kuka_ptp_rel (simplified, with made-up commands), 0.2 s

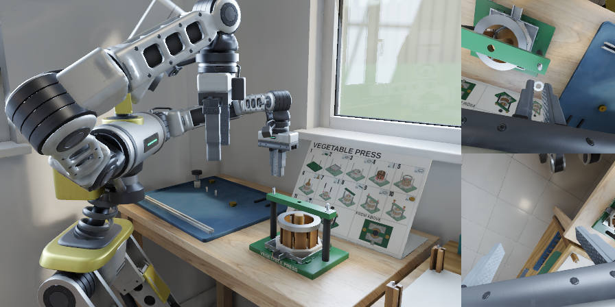R joints 147 62 -107 104 -55 115 -134, 330 -301 404, 0 0 -100, 0 100 0, 110. L joints 102 43 -88 103 -79 97 -65, 434 171 228, 0 -1 -100, -82 57 -1, 14. Torso joints 346. Base. Camera 421 -934 535, -11 97 -22, 99 11 -2

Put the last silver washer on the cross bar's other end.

R: PTP_REL {A1 0.09, A2 0.12, A3 0.04, A4 0.13, A5 0.04, A6 0.05, A7 0.06}
L: PTP_REL {A1 -0.67, A2 0.17, A3 -0.29, A4 0.55, A5 -0.65, A6 -0.68, A7 0.25}
L: GRIP(0.0)
